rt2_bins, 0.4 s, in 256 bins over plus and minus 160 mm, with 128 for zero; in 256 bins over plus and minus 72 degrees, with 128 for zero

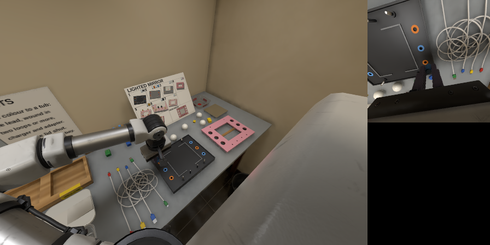R 564 -159 84, 17 0 -99, -2 100 0, 15. Base. Head -38 40. Camera 237 -52 574, 60 -47 -65, -62 -79 0

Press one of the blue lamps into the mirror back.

0 108 122 113 128 128 128 236 128 128 128 128 128
